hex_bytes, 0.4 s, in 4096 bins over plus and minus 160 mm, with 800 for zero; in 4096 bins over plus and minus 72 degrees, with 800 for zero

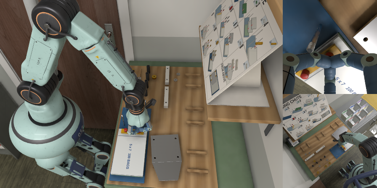R -63 873 538, 0 100 0, 24 0 -97, 0, tips 0 -5 132, 5 4 132, -6 3 132. Base. Camera 932, -5 76 65, 100 6 0

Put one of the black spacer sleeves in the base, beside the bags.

8018017A2800800800E79800800800800800800800800800800800800
